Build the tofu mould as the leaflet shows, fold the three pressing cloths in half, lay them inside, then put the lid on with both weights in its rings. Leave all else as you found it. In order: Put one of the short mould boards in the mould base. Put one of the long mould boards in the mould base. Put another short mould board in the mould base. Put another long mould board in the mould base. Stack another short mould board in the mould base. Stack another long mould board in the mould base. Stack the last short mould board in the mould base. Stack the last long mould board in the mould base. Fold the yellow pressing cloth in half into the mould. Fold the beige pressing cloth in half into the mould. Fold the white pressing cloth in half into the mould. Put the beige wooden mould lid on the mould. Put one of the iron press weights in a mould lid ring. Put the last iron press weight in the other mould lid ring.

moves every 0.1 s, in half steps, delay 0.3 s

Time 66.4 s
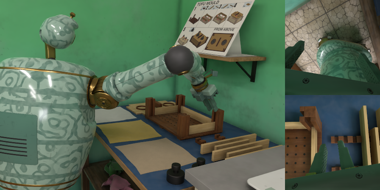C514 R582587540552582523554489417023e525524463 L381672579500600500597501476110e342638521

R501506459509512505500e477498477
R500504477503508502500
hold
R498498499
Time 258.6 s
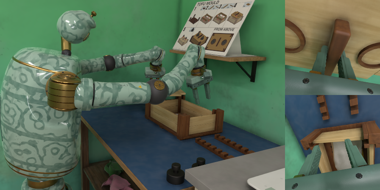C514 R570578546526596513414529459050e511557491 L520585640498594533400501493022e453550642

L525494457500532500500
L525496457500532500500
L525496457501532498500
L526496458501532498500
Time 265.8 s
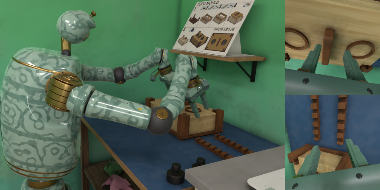C514 R564584520539591511430538440053e513574462 L543582590537591516461500592046e471565621

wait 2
L498500499
R500500500
Re492496498 Le495500495
Re488492499 L500500500e492496492
Re483490501 Le488492490
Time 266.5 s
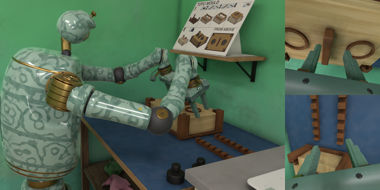C514 R564584520539591511429538440053e513574462 L543582591537591516461500592046e470565622

R496502499e481492501 Le486492490
Re479488500 L498502499e484488489
Re477484500 Le482486489
Re477480502 Le482484489
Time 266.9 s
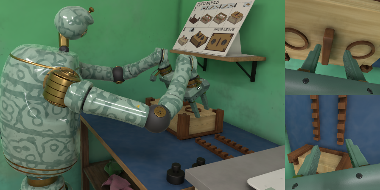C514 R564584520539591511429537440053e510572462 L543582591537591516461500592046e468563620

Re477478500 Le482480489
R498500501e477476500 Le482480489
Re477474500 L499498498e482478489
Re480474498 Le482476489
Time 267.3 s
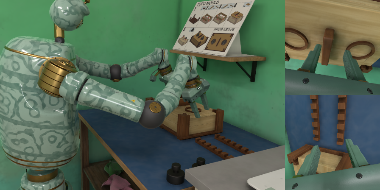C514 R564584520539591511429537440053e506569462 L543583591537591516461500592046e466561618

R498498499e480474498 Le484476491
Re482476499 Le486478492
R500496500e485478500 Le488480492
Re488480499 L498498499e489484495
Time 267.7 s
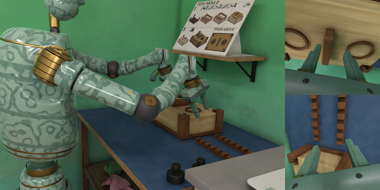C514 R564585520539591511429537440053e502563462 L543582590537592516461500592046e462556616

Re490484497 L498496499e491486495
Le492490498
hold
hold
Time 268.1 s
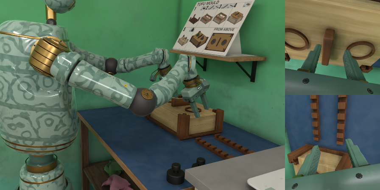C514 R564584520539591511429537440053e498558462 L542582591537591516461500592046e459551614

hold
hold
hold
R498496499
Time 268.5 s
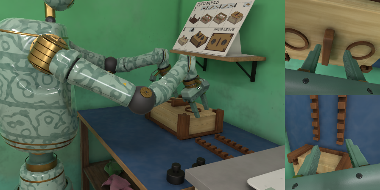C514 R564585520539591511429537440053e498557462 L543582591537591516461500592046e459550613

Le500508494
Le497526481
L501498498e497540466
L500496500e497544458
L500496500501500498500e496544453
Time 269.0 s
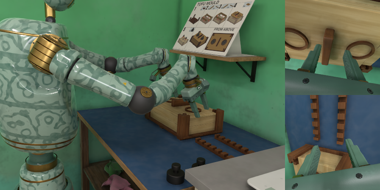C514 R564584520539591511429537440053e498557462 L543582591537591516461500592046e459551613

L499498502e497540451
Le498534449
L498500501e498522462
hold
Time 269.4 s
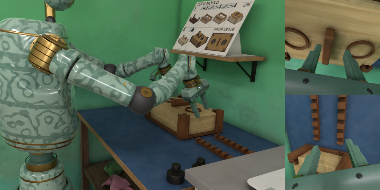C514 R564584520539591511429537440053e498557462 L543582590537591515462500592046e459559605

hold
hold
Re497508503
R500496500e489520516
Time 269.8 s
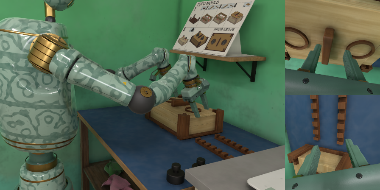C514 R564584520539591511429537440053e498557462 L543582591538591516462500592046e458564598

Re485528525
Re484526527
R498500499501500498500
hold
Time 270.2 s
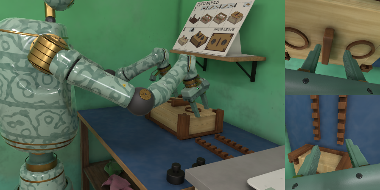C514 R564584520539591511429537440053e497558464 L543582591538591516462500592046e458564598

hold
R490500483496496499500 L494498498
R481504464490492499500e488518476 L488500499
R469510439484488498500 L480500498500502500500
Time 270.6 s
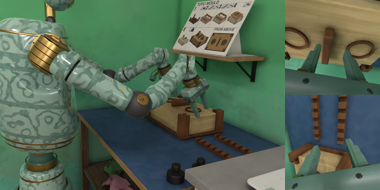C514 R564584520540591511430538440053e495562467 L543582590538591516462500592046e458564598

R460512427480484497500 L475500499501502498500
R457514417478482496500 L473500499501502498500
R457514415476482495500 L473502499501502498500
R457516415476482495500 L474502497501504498500
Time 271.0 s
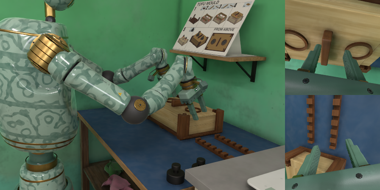C514 R560586511540591506434534433053e493565462 L540582590538591515462500593046e457566598

R455516417478482496500 L474502497
R455514417478482496500 L472500496500502500500
R455514415478482496500 L473500499500502500500
R457514415476482495500e458502422 L473502499501502498500
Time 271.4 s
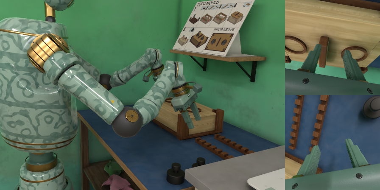C514 R550589492544590496446523419053e486571442 L534583590540590515464500593046e452571600

R457514415476482497500e455496423 L473502499501504498500
R457514417478482498500 L474502497
R459514418478484496500 L474500497498502499500
R466518430482486497500 L469508498498504499500
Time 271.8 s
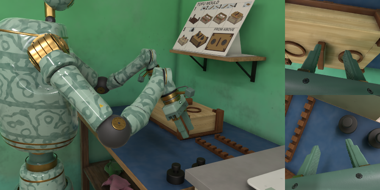C514 R542591477548587489457513411053e479571429 L529583589541590514466501594046e449574600

R473520447488488499500 L465514500501504498500
R481522464496490499500 L460522501500506500500
R487522473498494499500 L457524498500506500500
R490524476500494500500 L457526498500506500500e459528505
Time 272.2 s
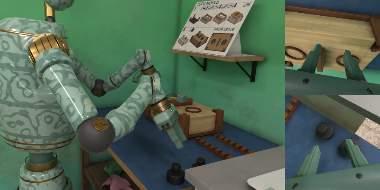C514 R534595460552584483468500405053e467566411 L522585589543589513469501595046e443579602

R489524478500494500500 L459526499500506500500
R491520481 L465520500
R494514486500496500500 L473514501501504502500
R496506493 L487508501
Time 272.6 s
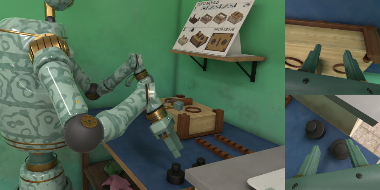C514 R532600455553583485473500404053e462563404 L514590589544589511473501596046e435585603

hold
L500500500
hold
hold
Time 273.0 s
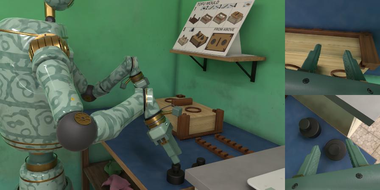C514 R531602453554583486475500403053e460561402 L511593589543590511475501597046e432586604

hold
L500500500
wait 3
R500506500
R500514500
R500524500
R498530499
R498534499500502500500
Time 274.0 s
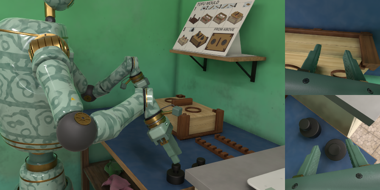C514 R531602453554583486475500403053e460561402 L511593589543590511475501597046e432586604

R498532499e490520507
R500526500
R500518500
R498510499
